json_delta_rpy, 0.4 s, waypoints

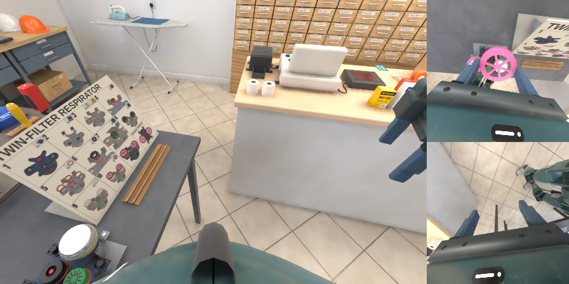R 334 -328 316, 0 1 -100, -91 41 1, 88. L 259 423 308, 0 0 -100, 93 -37 0, 76. Base. Head 0 45. Camera 111 0 569, 71 0 -70, 0 -100 0

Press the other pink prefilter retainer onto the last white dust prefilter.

{"right": {"position": {"x": 0.1, "y": -0.1, "z": -0.1}}, "left": {"position": {"x": 2.6, "y": -91.5, "z": -121.5}, "grip": 0.60}, "base": {"forward": -0.1, "left": 0.0, "turn_left": 0.0}}
